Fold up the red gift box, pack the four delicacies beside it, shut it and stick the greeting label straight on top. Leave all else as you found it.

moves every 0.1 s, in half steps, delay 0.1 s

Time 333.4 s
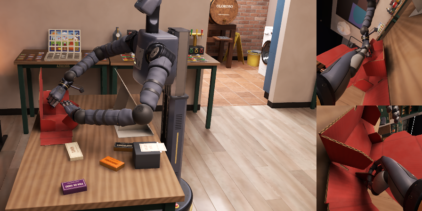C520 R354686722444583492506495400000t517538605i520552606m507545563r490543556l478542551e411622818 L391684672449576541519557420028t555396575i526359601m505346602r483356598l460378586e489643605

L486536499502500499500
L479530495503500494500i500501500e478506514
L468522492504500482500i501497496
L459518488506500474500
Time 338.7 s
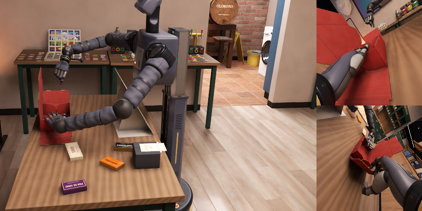C520 R359660768476594476520480404052t518507622i517592624m505554607r490540566l479539560e428602841 L379695670486584552544553427029t555396575i526359601m505346602r483355598l461378586e466642617

Rt498481501m502546518 Ll497503503
Rt498491499i505506499m502529503 Li500501500
Rm501514499 Li500497496
Ri501503499 Ll498503503
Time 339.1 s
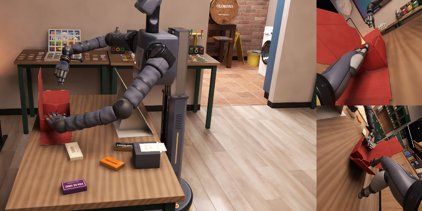C520 R359660768476594476520480404096t516488623i524605625m507604626r490540566l479539560e428602841 L379695670486584552544553427028t555396575i526361602m505346602r483356598l460377585e466642617

hold
R496512500497498499500t500512501i500492501m500492500
R492530507487496498500t500516501i500488501m500488500 Lt502502502i500501500l498503503
R491542509482494496500t500515501i500487501m500488500 L504526498i501497497
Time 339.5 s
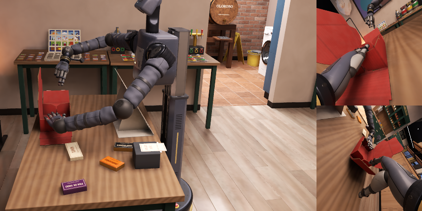C520 R359662768477593471521476405086t516498624i524598626m506599625r490540566l479539560e427603840 L379695669486584552544553427028t555396574i526360601m505346602r483355598l460377585e466642617

R490546507482494496500t499512500i500489500m500488500
R493546499483496498500t499514500i500489500m500488500e489520488
R497546490487496498500t500513500i500490500m500488500 Lt501501502i500500499
R499546485490496499500t500512500i500490500m500488500 Li500500499
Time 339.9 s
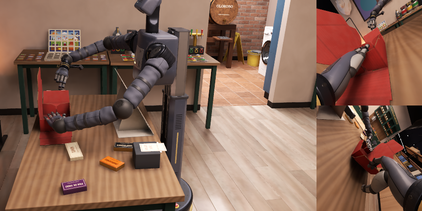C520 R358672768480589459524464410055t515514624i524584626m506584625r490540566l479539560e425609837 L379695670486584552544552427030t556396574i527358599m505346602r483355598l460377585e466642617

R499546482490498499500t500509500i500489500m500488500 Li500500499
R498544483490498499500t500500499i500499500m500498500e498540483 Lt501502502i500497496
R499544485490498499500t501514497i499492499m500493498r500500498l500501498e499550480 Lt500501502
R502540478492496498500t500499500i500498500m500498500r500499500l501500500e500548479 Lt499501502
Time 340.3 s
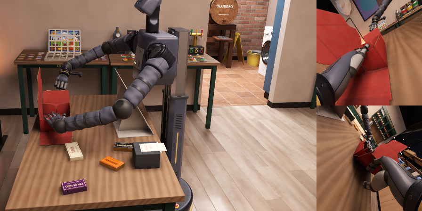C520 R359681764482586452525456414039t515522624i524576626m506575625r490540566l479539559e423618833 L379695669486584552544552427028t557396574i526360601m505346602r483355598l460377585e466642617

R504528466492496498500t501514497i499489498m500491498r500500499l500500499e500540479 Ll499502503
R507516458492498498500t500496501i501498500m500499501r500500501l500500501e502536483 Lt499501503
R508512455492498498500t501507499i500495499m500496499r500500499l500500499e502534483
R507504453492496498500t499493502i501503501m500502501r500500501l500500501e499530482 Ll498503503
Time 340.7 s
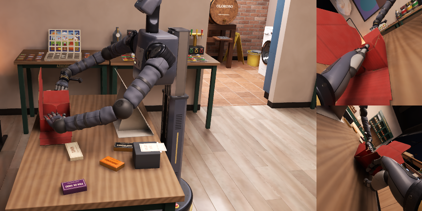C520 R361685756484582446527451417027t516528623i524569625m506570625r490540565l479539559e424626829 L379695670486584552543553427029t556396575i526360601m505346602r483355598l460375583e466642617

R505492454493496492500e498524483 Lt501502502l498504504
R504482457494496489500e497516486
R505476459496496488500 Lt500501502l498504504
R507474458496496488500 Lt500501503l498504505
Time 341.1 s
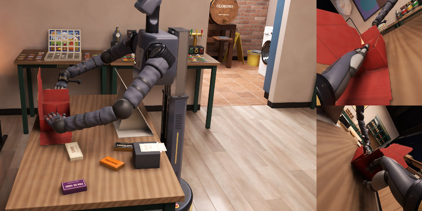C520 R363681747491581442526445420033t515523625i524571626m506570625r490540566l478539560e423630826 L379695670487584552544552427029t556396574i526360601m505346602r483355598l460377584e466642617

R506476456496494488500
R506478456496494488500 Ll498505505
R506480456497496486500 Lt500502503
R505486454497496486500i500501500 Lt500501502
